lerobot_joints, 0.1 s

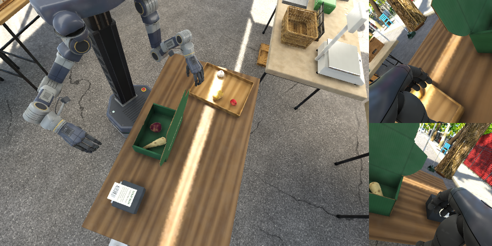R joints 96 51 -56 95 85 -75 -26, 441 -449 188, 29 25 -92, 93 13 33, 62, tips 15 8 125, 21 86 126, 4 85 125, -12 86 122, -27 88 109. L joints 3 20 1 117 11 -94 -11, 486 183 130, 12 -2 -99, -97 21 -12, 76, tips 15 -1 125, 21 -92 125, 4 -92 126, -13 -93 122, -28 -94 108. Torso joints 539. Base. Camera 909 -422 1015, -26 36 -90, 72 69 7
{"right_j1.pos": 96.3, "right_j2.pos": 50.8, "right_j3.pos": -55.8, "right_j4.pos": 94.9, "right_j5.pos": 85.3, "right_j6.pos": -74.8, "right_j7.pos": -26.3, "right_grip.pos": 65, "right_thumb_x.pos": 14.9, "right_thumb_y.pos": 8.0, "right_thumb_z.pos": 124.7, "right_index_x.pos": 21.0, "right_index_y.pos": 85.5, "right_index_z.pos": 125.6, "right_middle_x.pos": 4.1, "right_middle_y.pos": 85.3, "right_middle_z.pos": 125.3, "right_ring_x.pos": -12.3, "right_ring_y.pos": 86.4, "right_ring_z.pos": 121.6, "right_little_x.pos": -27.4, "right_little_y.pos": 87.7, "right_little_z.pos": 108.9, "left_j1.pos": 2.8, "left_j2.pos": 19.6, "left_j3.pos": 1.1, "left_j4.pos": 117.1, "left_j5.pos": 10.8, "left_j6.pos": -93.7, "left_j7.pos": -11.1, "left_grip.pos": 79, "left_thumb_x.pos": 15.0, "left_thumb_y.pos": -1.4, "left_thumb_z.pos": 124.5, "left_index_x.pos": 21.0, "left_index_y.pos": -92.4, "left_index_z.pos": 125.4, "left_middle_x.pos": 4.1, "left_middle_y.pos": -92.3, "left_middle_z.pos": 125.5, "left_ring_x.pos": -12.7, "left_ring_y.pos": -92.9, "left_ring_z.pos": 121.5, "left_little_x.pos": -28.0, "left_little_y.pos": -93.7, "left_little_z.pos": 107.6, "t1.pos": 539.0, "forward.pos": 0.0, "left.pos": 0.0, "turn_left.pos": 0.0}

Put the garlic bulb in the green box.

{"right_j1.pos": 96.3, "right_j2.pos": 50.8, "right_j3.pos": -55.8, "right_j4.pos": 94.9, "right_j5.pos": 85.3, "right_j6.pos": -74.8, "right_j7.pos": -26.3, "right_grip.pos": 65, "right_thumb_x.pos": 15.1, "right_thumb_y.pos": 7.6, "right_thumb_z.pos": 124.7, "right_index_x.pos": 20.9, "right_index_y.pos": 85.7, "right_index_z.pos": 125.6, "right_middle_x.pos": 4.1, "right_middle_y.pos": 85.1, "right_middle_z.pos": 125.3, "right_ring_x.pos": -12.4, "right_ring_y.pos": 86.2, "right_ring_z.pos": 121.6, "right_little_x.pos": -27.4, "right_little_y.pos": 87.7, "right_little_z.pos": 108.9, "left_j1.pos": 8.0, "left_j2.pos": 20.7, "left_j3.pos": 4.6, "left_j4.pos": 114.1, "left_j5.pos": 13.2, "left_j6.pos": -92.8, "left_j7.pos": -15.9, "left_grip.pos": 79, "left_thumb_x.pos": 15.0, "left_thumb_y.pos": -1.8, "left_thumb_z.pos": 124.5, "left_index_x.pos": 20.9, "left_index_y.pos": -92.6, "left_index_z.pos": 125.4, "left_middle_x.pos": 4.1, "left_middle_y.pos": -91.9, "left_middle_z.pos": 125.5, "left_ring_x.pos": -12.6, "left_ring_y.pos": -93.1, "left_ring_z.pos": 121.5, "left_little_x.pos": -28.0, "left_little_y.pos": -93.4, "left_little_z.pos": 107.7, "t1.pos": 539.0, "forward.pos": 0.0, "left.pos": 0.0, "turn_left.pos": 0.0}
